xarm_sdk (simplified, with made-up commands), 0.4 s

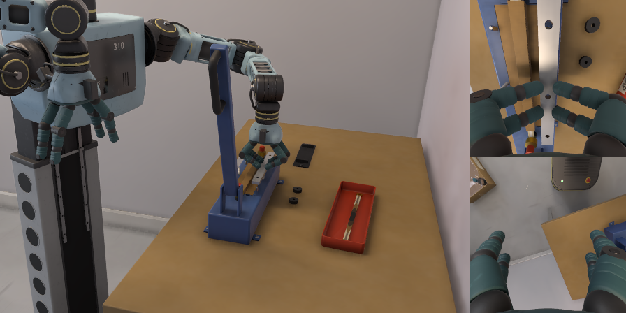R 329 -261 304, 0 0 -100, 0 100 0, 112, tips 19 -66 131, 19 66 131, -19 66 131, -19 -66 131. L 416 253 98, 0 0 -100, 94 33 0, 9, tips 19 13 109, 19 -12 109, -19 -12 109, -19 13 109. Base. Camera 1034 -813 640, -51 77 -38, 82 57 3
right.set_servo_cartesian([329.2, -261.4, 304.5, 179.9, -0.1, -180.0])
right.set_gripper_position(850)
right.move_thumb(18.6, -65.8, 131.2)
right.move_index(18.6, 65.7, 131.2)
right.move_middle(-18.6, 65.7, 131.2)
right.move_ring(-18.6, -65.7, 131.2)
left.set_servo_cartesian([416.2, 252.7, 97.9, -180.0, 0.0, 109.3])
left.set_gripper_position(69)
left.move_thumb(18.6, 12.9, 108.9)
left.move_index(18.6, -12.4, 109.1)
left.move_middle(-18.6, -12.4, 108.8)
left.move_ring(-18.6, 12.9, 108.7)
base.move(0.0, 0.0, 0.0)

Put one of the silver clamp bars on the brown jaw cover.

right.set_servo_cartesian([329.0, -261.4, 304.5, 179.9, -0.1, -180.0])
left.set_servo_cartesian([415.9, 252.4, 91.0, -180.0, 0.0, 109.3])
left.set_gripper_position(0)
left.move_thumb(18.6, 9.6, 106.6)
left.move_index(18.6, -6.7, 105.7)
left.move_middle(-18.6, -6.5, 104.8)
left.move_ring(-18.6, 7.8, 105.4)
